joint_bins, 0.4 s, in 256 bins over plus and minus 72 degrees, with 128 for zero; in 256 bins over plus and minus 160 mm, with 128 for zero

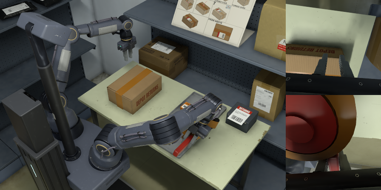R joints 76 33 64 91 -41 104 -7, 301 -435 110, -48 19 -86, 2 -97 -23, 22. L joints -1 42 18 61 -32 85 -68, 580 178 168, -1 0 -100, 100 3 -1, 28. Torso joints 361. Base. Camera -490 -941 1218, 54 52 -66, 66 -75 -5

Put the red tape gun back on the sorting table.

124 138 120 119 101 114 123 0 128 128 128 128 128 128 128 64 128 128 128 128
